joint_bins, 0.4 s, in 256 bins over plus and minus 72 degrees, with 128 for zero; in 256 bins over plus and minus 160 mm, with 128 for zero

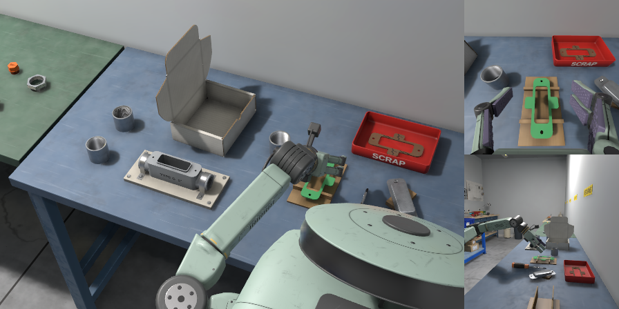R joints -108 92 75 124 95 56 -22, 672 282 95, 74 1 -68, 2 -100 1, 100. Torso joints 591. Base. Camera -361 -51 1249, 60 33 -72, 44 -90 -5

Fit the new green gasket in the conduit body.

127 124 135 130 136 125 127 213 128 128 128 128
